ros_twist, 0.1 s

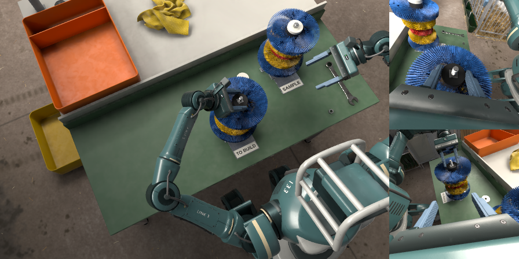R 404 -202 348, 16 80 -57, 98 -19 1, 80. L 457 45 276, -12 -81 -58, -99 14 0, 54. Base. Camera 152 371 1279, 26 -13 -96, -44 -90 0

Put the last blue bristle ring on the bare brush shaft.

right_twist: {linear: {x: 0.011, y: 0.001, z: -0.034}, angular: {x: 0.02, y: 0.04, z: -0.09}}
right_gripper: {position: 0.080}
left_twist: {linear: {x: -0.003, y: -0.005, z: 0.009}, angular: {x: 0.00, y: 0.00, z: 0.00}}
left_gripper: {position: 0.045}
cmd_vel: {linear: {x: 0.000, y: 0.000}, angular: {z: 0.00}}
